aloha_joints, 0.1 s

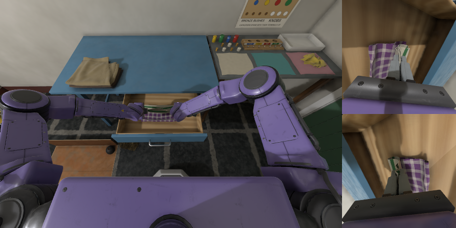R joints 98 6 40 93 -118 -55 42, 545 -42 750, 57 0 -82, -82 -1 -57, 8. L joints 90 39 50 105 -133 -56 25, 543 181 750, 57 -1 -82, 82 0 57, 7. Torso joints 740. Base. Head 0 60. Camera 117 0 1439, 50 0 -87, 0 -100 0
[1.573, 0.688, 0.864, 1.828, -2.330, -0.970, 0.444, 0.07, 1.703, 0.101, 0.702, 1.631, -2.064, -0.963, 0.740, 0.09, 0.740, 0.000, 0.000, 0.000, 0.000, 1.047]

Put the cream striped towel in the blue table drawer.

[1.539, 0.687, 0.859, 1.833, -2.378, -0.978, 0.485, 0.08, 1.670, 0.091, 0.692, 1.631, -2.101, -0.978, 0.786, 0.06, 0.740, 0.000, 0.000, 0.000, 0.000, 1.047]
